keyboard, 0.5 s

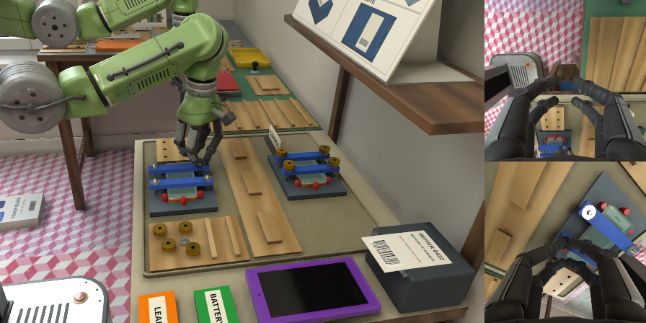R -72 449 758, -4 100 4, -65 0 -76, 3, tips 18 -7 145, 18 11 145, -18 7 146, -18 -5 146. L -130 391 1037, 0 100 0, 99 0 17, 21, tips 19 19 147, 18 -18 146, -18 -18 146, -18 18 146. Base. Camera 512, 3 52 85, 100 -5 0

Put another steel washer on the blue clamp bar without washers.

R> r2 z11 thumb 0 -11 2 index 0 7 3 middle 0 14 4 ring 0 -15 3
